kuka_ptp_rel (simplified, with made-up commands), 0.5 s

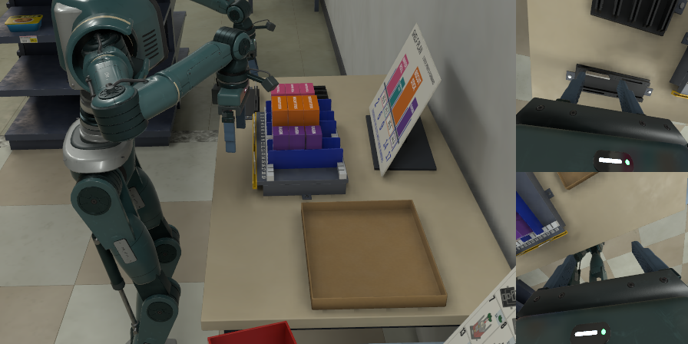R joints 106 84 -94 131 -81 97 -117, 315 -327 1102, 0 0 -100, -26 -97 0, 102. L joints 72 81 -91 109 76 -62 27, 417 404 940, 21 -2 -98, -8 -100 1, 59. Torso joints 479. Base. Camera 261 -1657 1797, 6 86 -51, 100 -9 -3

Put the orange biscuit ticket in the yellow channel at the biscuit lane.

R: PTP_REL {A1 0.01, A2 -0.04, A3 0.01, A4 0.03, A5 0.01, A6 0.01, A7 0.07}
L: PTP_REL {A1 -0.80, A2 0.02, A3 -0.38, A4 -1.40, A5 0.13, A6 1.40, A7 -1.26}
